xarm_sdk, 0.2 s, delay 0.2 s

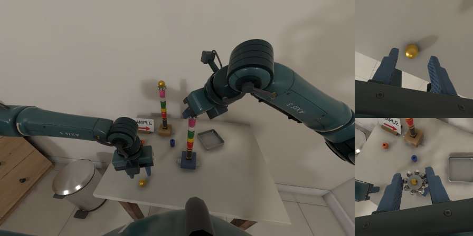R 430 3 270, 46 38 -80, 64 -76 0, 36. L 326 166 63, 1 -1 -100, 26 -97 2, 47. Base. Camera 114 10 511, 76 9 -65, 12 -99 0
right.set_servo_cartesian([429.7, 3.0, 269.8, 179.7, -36.6, 40.3])
right.set_gripper_position(280)
left.set_servo_cartesian([325.7, 166.1, 62.7, 179.1, -0.4, 15.1])
left.set_gripper_position(365)
base.move(0.0, 0.0, 0.0)

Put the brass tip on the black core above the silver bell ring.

right.set_servo_cartesian([429.8, 3.2, 267.4, 179.7, -36.6, 40.4])
right.set_gripper_position(442)
base.move(-0.1, 0.0, 0.0)
